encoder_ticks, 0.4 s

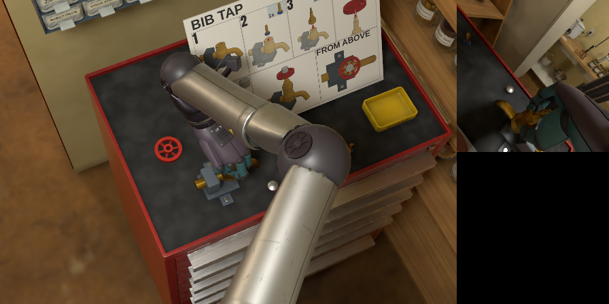R joints 33 82 55 69 109 -98 -5, 538 -121 89, 0 0 -100, -84 -55 0, 25, tips 19 26 124, 23 68 125, 6 65 125, -10 41 58, -21 40 53. Torso joints 963. Base. Camera 1 29 1300, 42 -11 -90, -19 -98 4
2424,2984,2673,2830,3288,933,1989,25,19,26,124,23,68,125,6,65,125,-10,41,58,-21,40,53,963,0,0,2048

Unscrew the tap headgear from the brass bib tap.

2463,2894,2627,3102,2994,1120,1680,10,15,55,114,22,52,120,5,52,120,-11,42,56,-21,41,51,963,0,0,2048
